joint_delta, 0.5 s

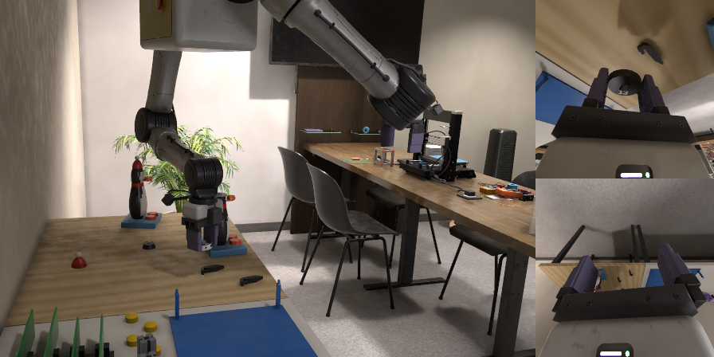R joints 46 20 -56 87 48 -100 51, 536 -103 1136, 0 0 -100, 0 -100 0, 94. L joints -8 17 -83 100 -5 -82 22, 22 -5 898, -1 -1 -100, 88 48 -1, 47. Torso joints 653. Base. Camera -377 -1110 1323, 45 87 -22, 89 -45 4

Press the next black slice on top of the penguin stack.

L430646695747550419691490 B500500500
